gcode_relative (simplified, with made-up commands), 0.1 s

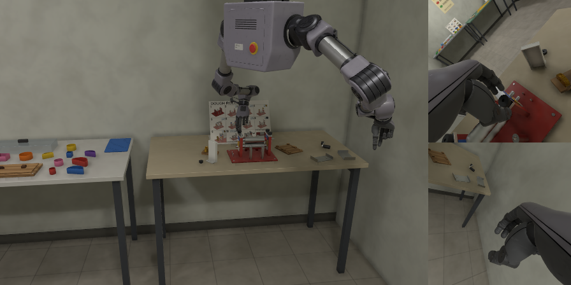R 321 -386 312, 0 0 -100, 94 34 0, 36, tips 15 21 125, 23 72 126, 5 72 125, -11 40 66, -27 38 59. L 302 462 177, 0 0 -100, 75 66 0, 37, tips 17 -22 124, 23 -73 125, 5 -75 125, -11 -40 63, -27 -38 57. Base. Camera -1059 -1082 822, 57 75 -34, 80 -60 0

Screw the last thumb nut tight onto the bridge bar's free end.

T2 G91 G1 X-2.0 Y-3.1 Z10.8 A0.1 B0.0 C5.4 S37.0
T2 M100 (middle) 0.0 0.9 -0.6
